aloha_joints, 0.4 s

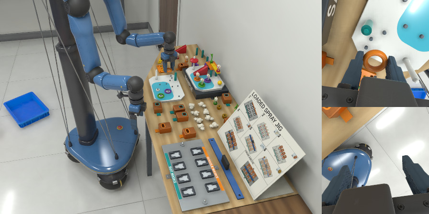R joints 31 2 110 0 -112 -28, 387 -403 903, 0 0 -100, -5 -100 0, 94. L joints -12 6 101 0 -107 -38, 463 135 878, 0 1 -100, -77 -64 -1, 43. Torso joints 736. Base. Camera 680 -1437 1894, -13 75 -64, 98 18 1
[-0.211, 0.108, 1.763, -0.008, -1.868, -0.664, 0.45, 0.545, 0.040, 1.924, -0.001, -1.962, -0.491, 1.00, 0.736, 0.000, 0.000, 0.000]

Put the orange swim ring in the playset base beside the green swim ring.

[-0.510, 0.131, 1.708, 0.002, -1.834, -0.299, 0.40, 0.546, 0.040, 1.924, 0.000, -1.962, -0.491, 1.00, 0.736, 0.000, 0.000, 0.000]
